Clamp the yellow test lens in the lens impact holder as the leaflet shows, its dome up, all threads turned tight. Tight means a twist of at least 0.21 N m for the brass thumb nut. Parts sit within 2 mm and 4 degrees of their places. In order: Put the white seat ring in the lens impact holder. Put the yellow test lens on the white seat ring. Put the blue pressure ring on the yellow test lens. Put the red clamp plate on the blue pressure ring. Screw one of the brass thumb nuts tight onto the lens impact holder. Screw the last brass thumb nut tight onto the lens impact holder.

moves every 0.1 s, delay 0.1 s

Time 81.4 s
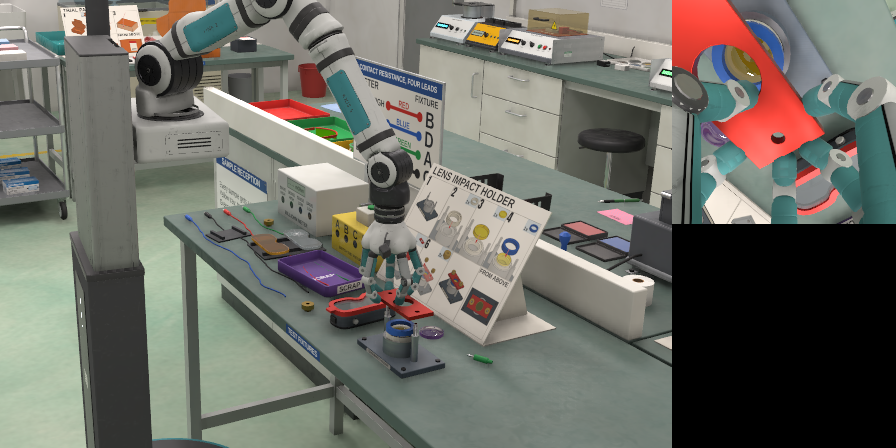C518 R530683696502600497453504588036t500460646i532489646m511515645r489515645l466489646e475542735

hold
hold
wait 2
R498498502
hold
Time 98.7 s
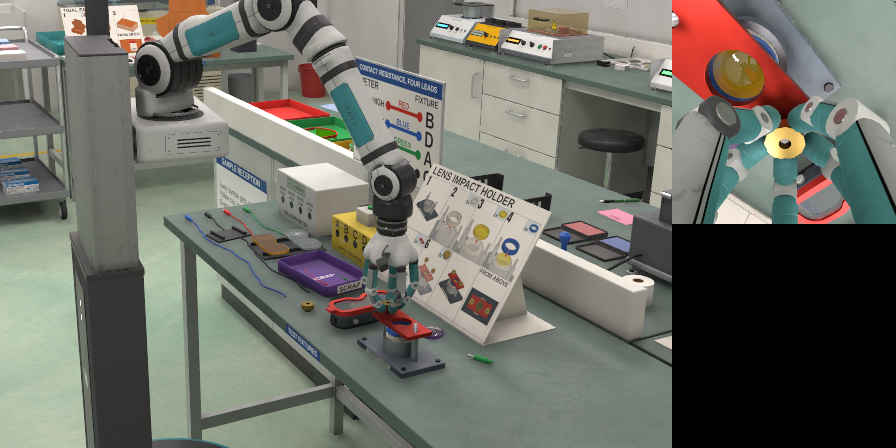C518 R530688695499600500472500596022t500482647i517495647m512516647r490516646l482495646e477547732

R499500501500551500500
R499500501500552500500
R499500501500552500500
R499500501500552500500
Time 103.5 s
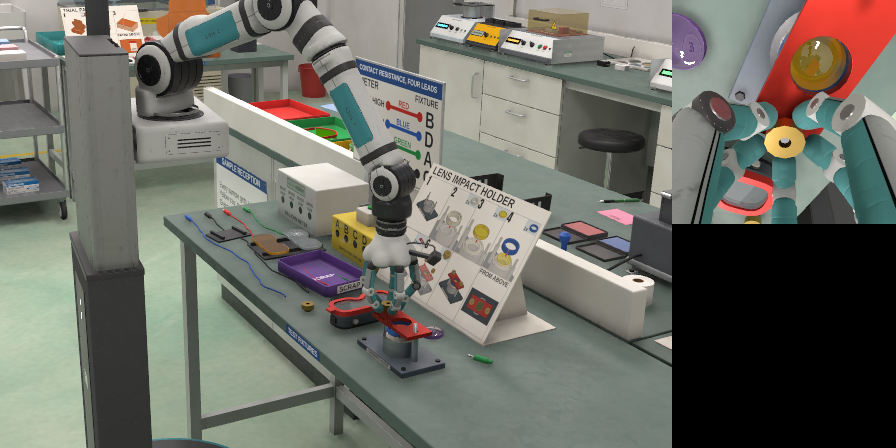C518 R530688696500600500402500478031t500477647i522493647m514519647r486519646l478493646e477547733

R499498500500447499500t500499500i501499500r500500501
R499498500500448499500t500501500i499500500
R499499500500448500500r500499500
R499499500500447500500t500501500
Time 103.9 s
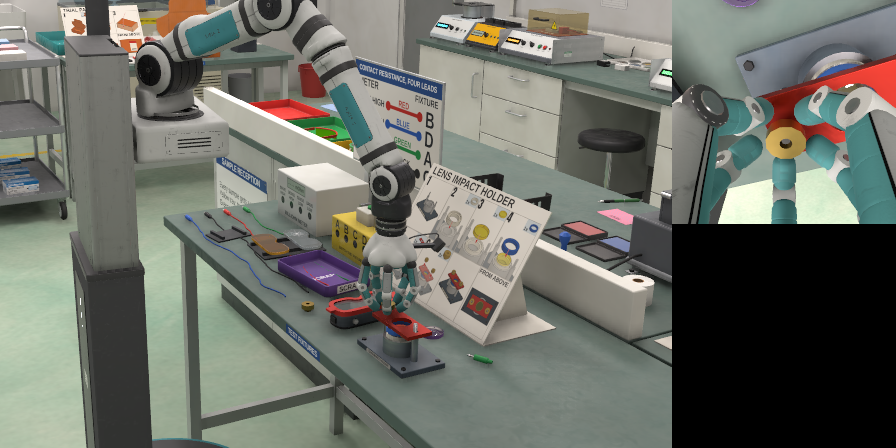C518 R530688696500600500447500415033t500475646i524492646m514520647r486520647l477493646e477547733

R499499501500447500500
R498499501500448500500
R498499501500448500500
R499499500500447500500
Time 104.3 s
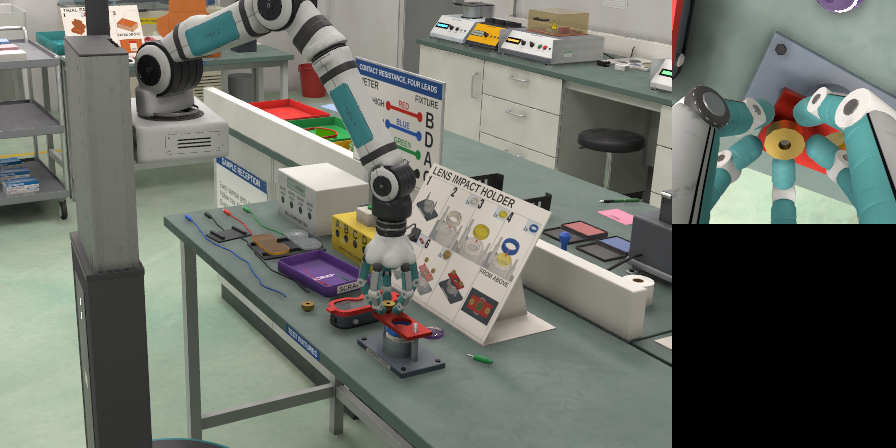C518 R530688696500600500523500403032t500476646i523492646m514520647r486519647l477493646e477547733

R499498500500447500500
R499499500500448500500
R499499501500448500500
R499499501500447500500
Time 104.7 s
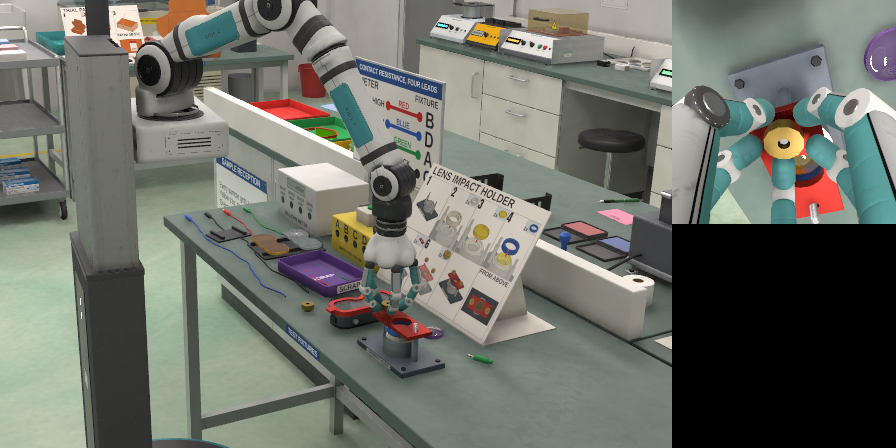C518 R530688696500600500585500447032t500476646i523492646m514520647r486519647l477493646e477547732

R499498501500447500500
R498498500500448499500
R498499501500448499500
R499499501500447500500
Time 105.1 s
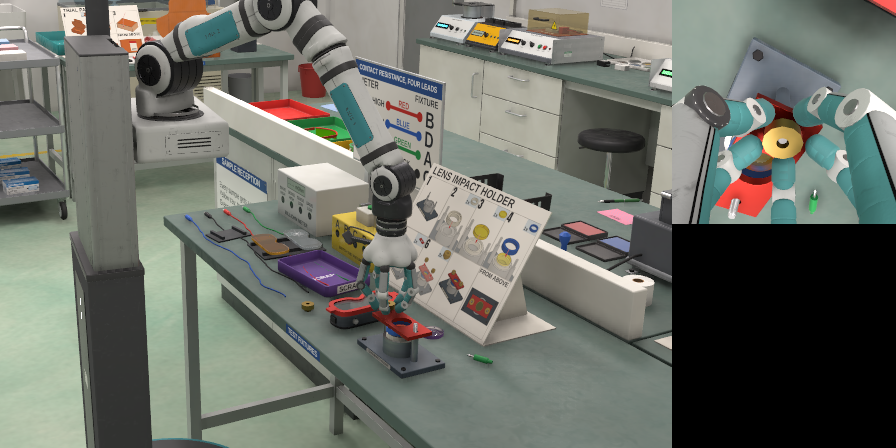C518 R530688696500600500597500523032t500476646i523492646m514520647r486519647l477493646e477547732

R500499500499447500500
R499499500500448500500
R498499501500448500500
R498499501500447500500
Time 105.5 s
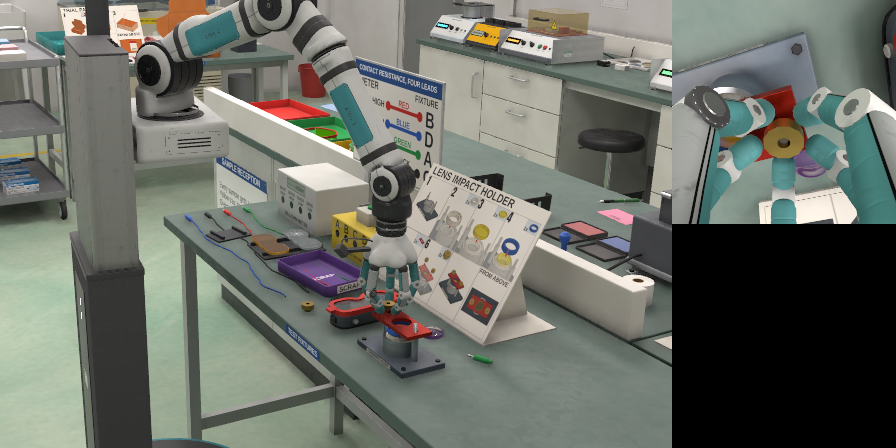C518 R530688696500600500552500586032t500476646i523492646m514520647r486519647l477493646e477547732

R499499501500447500500
R499498501500448499500
R499499501500448499500
R499499500500448500500
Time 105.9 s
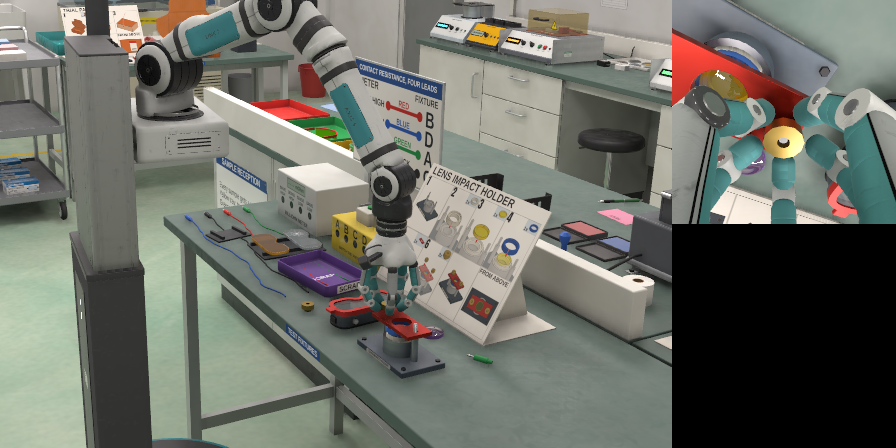C518 R530688696500600501476500597032t500476646i523492646m514520647r486519647l477493646e477547732

R499499500499463500500
R499498500500484500500
R498498501
hold
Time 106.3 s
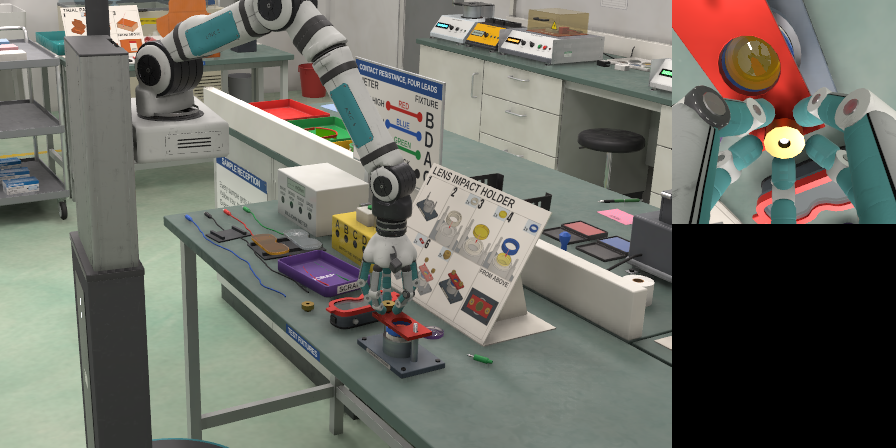C518 R530688696500600500437499577032t500476646i523492646m514520647r486519647l477493646e477547732

Rr501500500
Rt500504500i497501500m498497500r503497500l503501500
R499499500499501499500i496501500m497496500r503496500l504501500
R499499501499505499500t500505500i496501500m497496500r503496500
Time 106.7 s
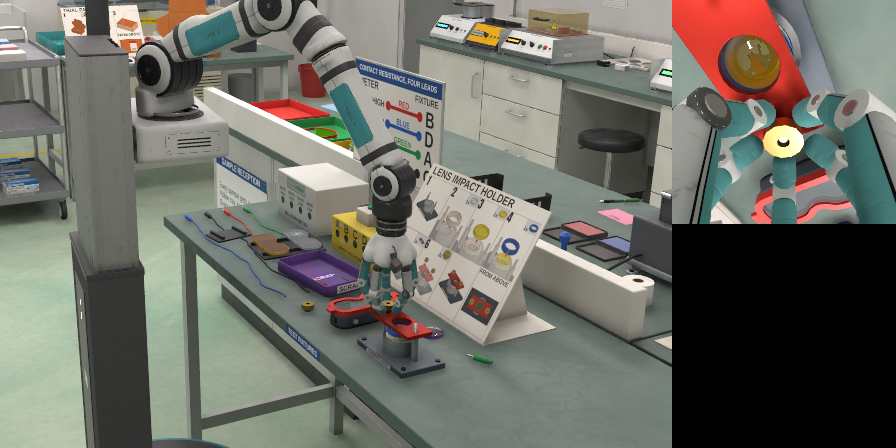C518 R530688696500600500437500578027t500479646i521493646m513518647r488517647l479493646e477547732

R499499501500511500500t500504500i496501500m497496500r503496500l504501500
R499499501500520500500t500499500i500501500m497496500r503495500l504501500
R499499501500530500500t500501499i498501499m498498499r501498499l501500500
R499500500500540500500t500505498i493503497m496495496r504494496l505501497
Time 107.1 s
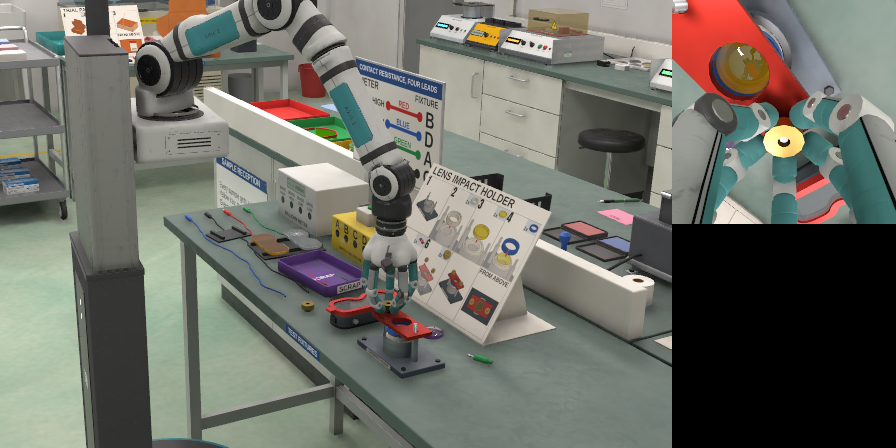C518 R530688696500600500463500593023t500479647i520493647m512515648r489515648l481494647e477547733

R499500500500547500500t500510496i489504495m493492494r506492494l510503495
R499499500500550500500t500510495i488504493m491490493r507490493l512503493
R498499500500551500500i488503494
R498499501500552500500l511502494
